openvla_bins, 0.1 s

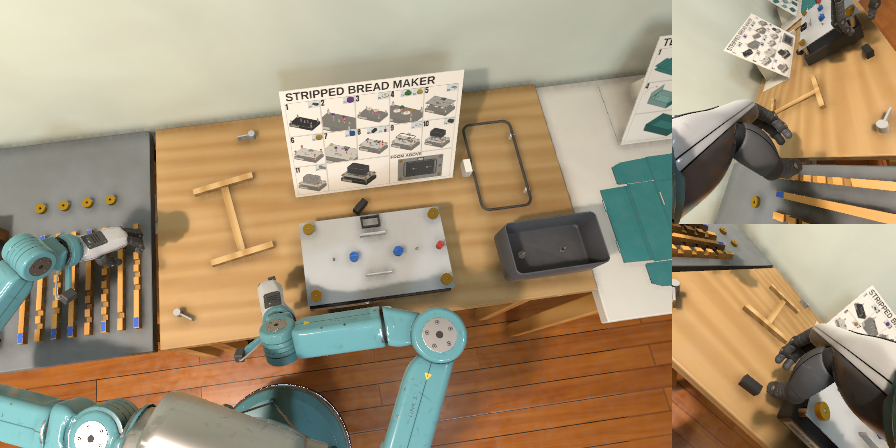R -139 181 1096, 1 32 95, -24 -92 31, 30, tips 15 24 124, 24 69 126, 6 70 125. L -467 67 1088, 1 32 95, -76 62 -20, 35, tips 15 -22 124, 24 -72 125, 6 -72 125. Base. Camera 1195, 0 -32 -95

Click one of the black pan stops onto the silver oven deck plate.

127 130 135 128 128 129 80 128 128 128 128 128 128 128 128 128 128 128 128 128 128 128 92 128 128 128 128 128 128 128 128 128 128 128 128
